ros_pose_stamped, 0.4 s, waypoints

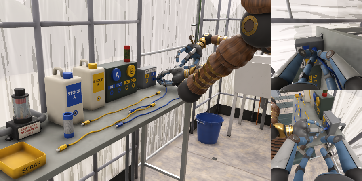R 684 -470 144, 22 82 -53, 59 -54 -60, 43, tips 0 -32 179, 32 0 178, 0 31 179, -32 0 179. L 755 -319 53, 95 8 -31, -16 -70 -69, 2, tips 0 10 180, 10 0 175, 0 -12 179, -11 1 180. Base. Camera -87 1067 462, 57 -77 -29, -80 -60 2
right_pose: {position: {x: 0.6838, y: -0.4703, z: 0.1438}, orientation: {x: -0.844, y: -0.226, z: -0.243, w: 0.422}}
right_gripper: {position: 0.0433}
right_thumb: {thumb_x: 0.0000, thumb_y: -0.0316, thumb_z: 0.1790}
right_index: {index_x: 0.0317, index_y: 0.0000, index_z: 0.1784}
right_middle: {middle_x: -0.0001, middle_y: 0.0313, middle_z: 0.1788}
right_ring: {ring_x: -0.0320, ring_y: -0.0003, ring_z: 0.1789}
left_pose: {position: {x: 0.7552, y: -0.3195, z: 0.0534}, orientation: {x: -0.755, y: 0.289, z: -0.530, w: 0.256}}
left_gripper: {position: 0.0024}
left_thumb: {thumb_x: 0.0000, thumb_y: 0.0101, thumb_z: 0.1797}
left_index: {index_x: 0.0098, index_y: -0.0003, index_z: 0.1754}
left_middle: {middle_x: 0.0001, middle_y: -0.0119, middle_z: 0.1794}
left_ring: {ring_x: -0.0113, ring_y: 0.0009, ring_z: 0.1800}
base: {forward: 0.0000, left: 0.0000, turn_left: 0.000}

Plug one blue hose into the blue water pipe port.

right_pose: {position: {x: 0.6851, y: -0.4705, z: 0.1426}, orientation: {x: -0.844, y: -0.226, z: -0.242, w: 0.422}}
right_gripper: {position: 0.0431}
right_thumb: {thumb_x: 0.0000, thumb_y: -0.0321, thumb_z: 0.1784}
right_middle: {middle_x: 0.0006, middle_y: 0.0316, middle_z: 0.1779}
right_ring: {ring_x: -0.0313, ring_y: -0.0002, ring_z: 0.1782}
left_pose: {position: {x: 0.7483, y: -0.3147, z: 0.0471}, orientation: {x: -0.754, y: 0.287, z: -0.532, w: 0.257}}
left_gripper: {position: 0.0000}
left_thumb: {thumb_x: 0.0000, thumb_y: 0.0028, thumb_z: 0.1755}
left_index: {index_x: 0.0086, index_y: -0.0004, index_z: 0.1752}
left_middle: {middle_x: 0.0002, middle_y: -0.0019, middle_z: 0.1743}
left_ring: {ring_x: -0.0010, ring_y: -0.0002, ring_z: 0.1748}
base: {forward: 0.0008, left: -0.0001, turn_left: 0.001}
